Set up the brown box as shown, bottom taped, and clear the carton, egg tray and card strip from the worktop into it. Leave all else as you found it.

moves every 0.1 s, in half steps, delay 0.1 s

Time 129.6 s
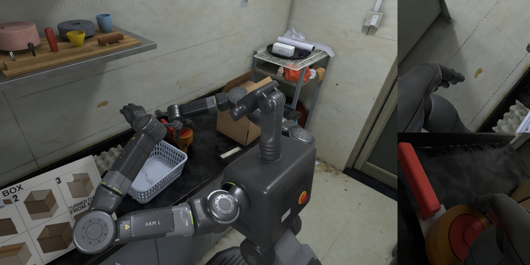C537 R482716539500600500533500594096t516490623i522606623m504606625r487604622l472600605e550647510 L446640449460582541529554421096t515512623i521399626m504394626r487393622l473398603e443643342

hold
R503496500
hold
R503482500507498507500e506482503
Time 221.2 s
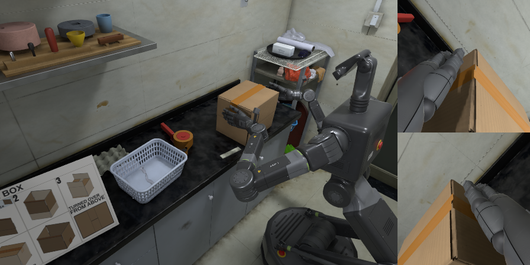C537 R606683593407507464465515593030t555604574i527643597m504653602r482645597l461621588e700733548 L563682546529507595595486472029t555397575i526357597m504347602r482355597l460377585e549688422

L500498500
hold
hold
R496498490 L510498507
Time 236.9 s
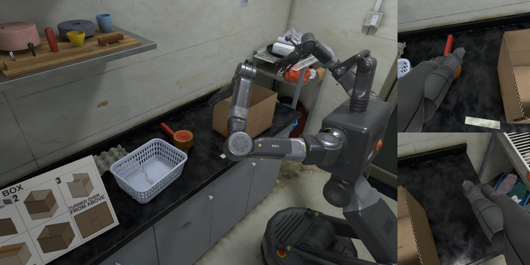C537 R623657609462588471492528596030t556604575i527643597m505654602r482645598l460620588e710652599 L544657520528594521587485454028t556396574i526360601m504347602r483355598l460378585e541653433

R518498498525488494500 L504498473496524530500
R518498498524488495500 L505498472496524530500
R520498500524488495500 L505498472499524530500
R520498500525486494500 L506498473499524530500
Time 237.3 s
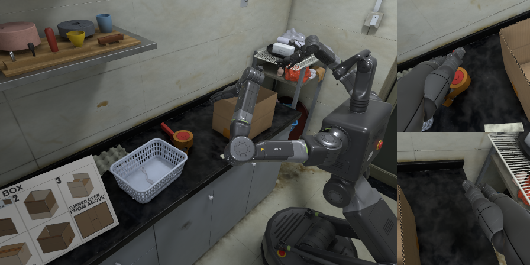C537 R627657610468593485485511598030t556604575i527643597m505654602r482645598l460620588e714652598 L544657515509598516579503439028t556396574i526360601m504347602r483355598l460378585e541653426

R520498500524486492500 L505500472499522530500
R520500500524488492500 L505500472498522528500
R518500498524490495500 L504500473496522527500
R511498497514492497500 L502500483498514517500
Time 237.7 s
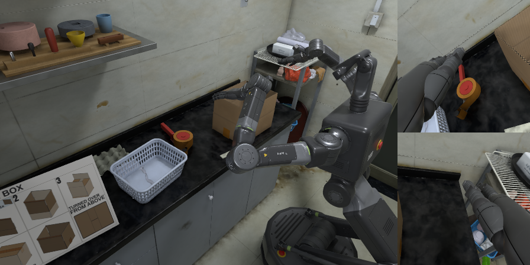C537 R631658610473596498476496597030t556604575i527643597m505654602r482645598l460620588e718652598 L544657510492599515567516428028t556396574i526360601m504347602r483355598l460378585e543654420

hold
R500498500500500500500
R500500500
hold
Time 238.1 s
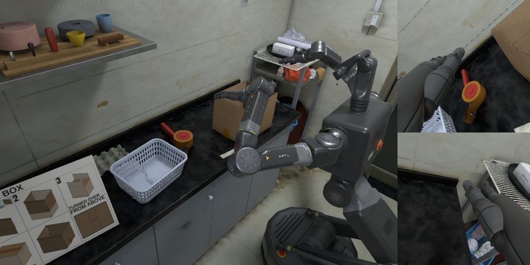C537 R632658610474597503473490596030t556604575i527643597m505654602r482645598l460620588e720653597 L544658508486598514561520424028t556396574i526360601m504347602r483355598l460378585e544654417

L503496497
L503496497501500501500
R503498497
hold
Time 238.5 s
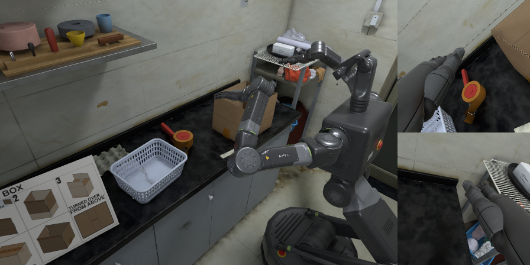C537 R632658610474597503473490596030t556604575i527643597m505654602r482645598l460620588e720653597 L544658507485598515561521424028t556396574i526360601m504347602r483355598l460378585e544654416

hold
hold
Rt503498500i500499502l500500499
Rt519481511i498491511m500496504r501498502
Rt521453530i496478520m500481515r502489510l501500500
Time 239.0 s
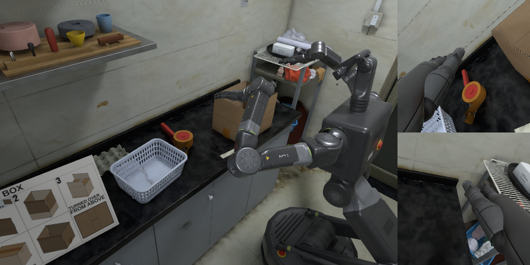C537 R633658610474597503473490596032t562600577i526641600m505653603r482644598l461619590e720653597 L544658508485598515561521424028t556396574i526360601m504347602r483355598l460378585e544654416

Rt499425544i495469523m499465520r503483515l505496505
Rt456411539i496477514m499464516r504470519l508491509
Rt442430520i498483508m500476508r503477513l509488510
Rt460462505m500486503r502483508
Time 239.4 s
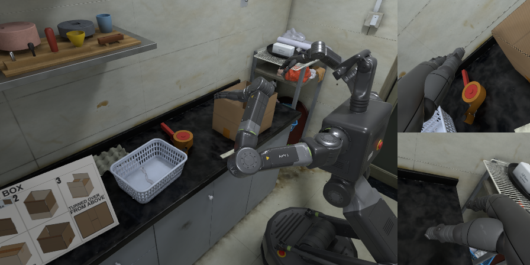C537 R632658610474597503473490596089t537506626i521607624m504613625r487615619l469610598e720653597 L544658508485598515561521424028t556396574i526360601m504347602r483355598l460378585e544654416

Rt482481497r501492503l503495504
Rt493492498m500497500
Rt494496499l501499501 Lt504502501
Lt523521509i499498498m500503502r500501500
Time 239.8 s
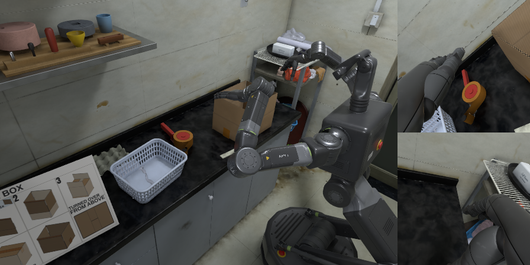C537 R632658610474597503473490596096t518488623i521602626m504606626r488607622l471605602e720653597 L544658508485598515561521424028t556396574i526360601m504347602r483355598l460378585e544654416

Rt498500500 Lt529553526i497504503m500507504r501502501l502499499
Lt508585537i496507504m500517506r503507504l505498499
Lt465601532i496510506m500518503r504508504l507498498
Lt435589509m500511500r504510504l507499499
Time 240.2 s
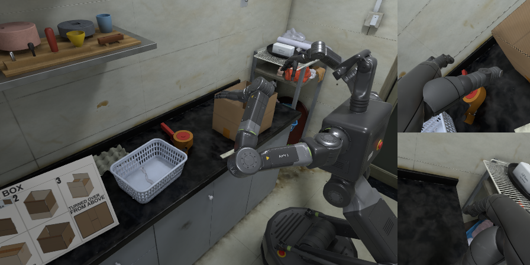C537 R632658610474597503473490596096t515488623i521601626m504607625r488607622l472604602e720653597 L544658508485598515561521424096t572480614i522367605m504364609r485362602l465376584e544654416

Lt445554493m500506499l504499499
Lt469526488m500502500
Lt491510493i500501500r500501501
Lt501504496
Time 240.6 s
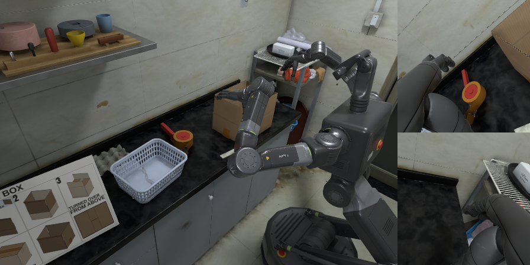C537 R632658610474597503473490596096t515488623i521601626m504607625r488607622l472604602e720653597 L544658508485598515561521424096t517535608i521370607m504369608r488369604l469375583e544654416

Lt496501498
Lt498500499 B501502502
B502509508
L500498497 B505519516
